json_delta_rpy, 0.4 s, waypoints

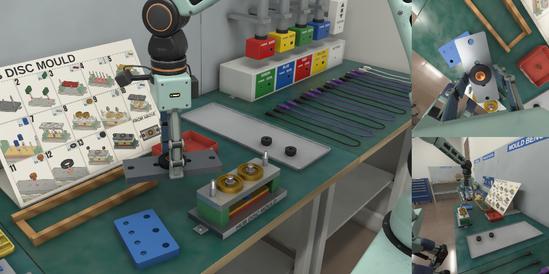R 488 116 134, 0 1 -100, 82 -57 -1, 70. Base. Camera -21 633 561, 56 -69 -46, -77 -63 0

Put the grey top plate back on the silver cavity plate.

{"arm": {"position": {"x": -68.5, "y": -75.4, "z": 11.2}, "rotation": {"roll": -0.2, "pitch": 0.5, "yaw": 23.7}, "grip": 0.43}, "base": {"forward": -0.1, "left": 0.2, "turn_left": 0.0}}
